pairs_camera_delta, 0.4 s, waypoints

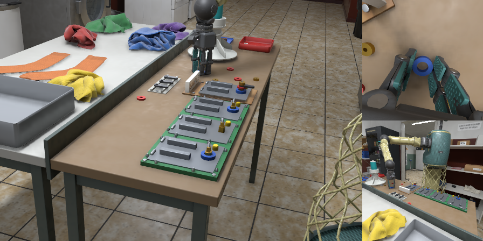R 78 -200 1607, -5 91 42, -53 -38 76, 33. Camera 515, 5 -90 -42

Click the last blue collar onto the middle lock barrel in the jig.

position x=+2 y=-12 z=-6 grip=-33
